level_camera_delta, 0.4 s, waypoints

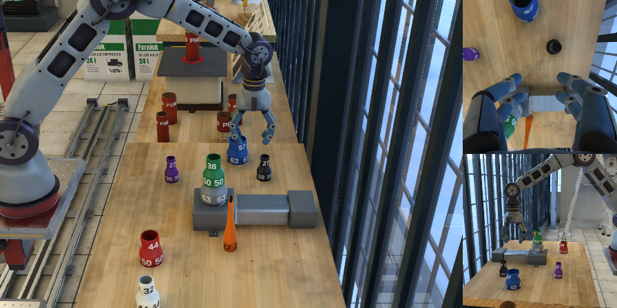R 67 721 1332, 0 100 -1, 100 0 0, 56, tips 18 -36 147, 18 36 146, -18 36 147, -18 -35 146. Camera 896, 1 50 86, 100 -1 0

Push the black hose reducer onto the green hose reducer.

R543571559501500499499t500501500i500500500m500499500r500500500
